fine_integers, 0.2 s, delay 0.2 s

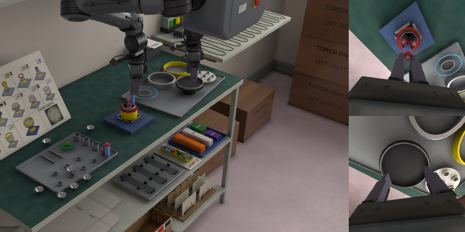R 276 -271 89, -1 0 -100, 69 -72 -1, 78. L 316 82 149, 1 0 -100, 71 -71 1, 17. Base. Camera -791 1467 1125, 47 -71 -53, -82 -57 4
27587,-27137,8938,-29100,-11711,123,7809,31639,8244,14914,29015,12020,182,1717,0,0,0

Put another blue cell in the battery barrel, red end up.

27610,-27117,8959,-29097,-11711,118,7809,31636,8230,11560,29002,12017,202,1328,5,4,0
